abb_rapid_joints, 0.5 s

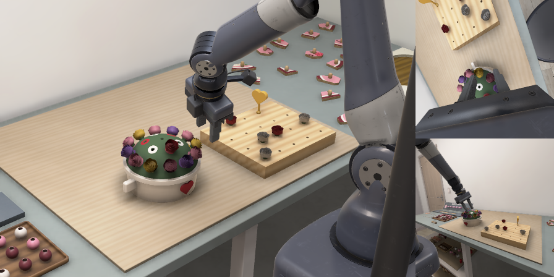R joints -15 25 104 -29 42 134, 476 40 165, 28 -26 -92, -95 10 -31, 40. Torso joints 530. Base. Camera -461 935 881, 63 -60 -50, -68 -74 3
MoveAbsJ [-15.4,25.0,104.4,-29.0,42.5,133.8], vmax, fine, tool0;
g_MoveTo 40.1;
Set_torso [530.4];
Set_base [0.0,0.0,0.0];

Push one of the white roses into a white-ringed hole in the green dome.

MoveAbsJ [-0.1,29.1,105.4,-30.5,42.6,114.2], vmax, fine, tool0;
Set_base [0.0,-0.1,0.0];
